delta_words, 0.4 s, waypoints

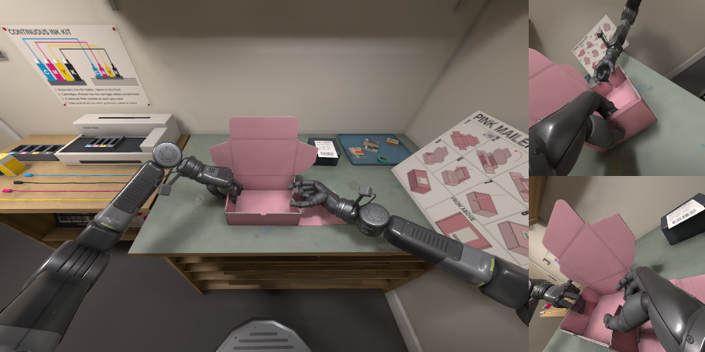R 91 434 356, -98 20 1, 1 1 100, 34, tips 16 13 124, 15 81 125, 6 44 74, -10 40 66, -21 39 59. L -110 458 358, 24 97 0, -97 24 2, 9, tips 14 -35 124, 22 -58 126, 1 -58 118, -10 -37 57, -21 -37 54. Base. Head -1 38. Camera 510, 0 70 71, 100 0 0

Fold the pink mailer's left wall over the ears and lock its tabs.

R right 1 down 13 tipaway 0 open 12t481493497i495510499m500500500r500500500l500500500 L left 1 down 4 away 1 ccw 1 tipleft 10 close 8t504483494i499509497m503512493r499496507l501500500 B500500500 E500500
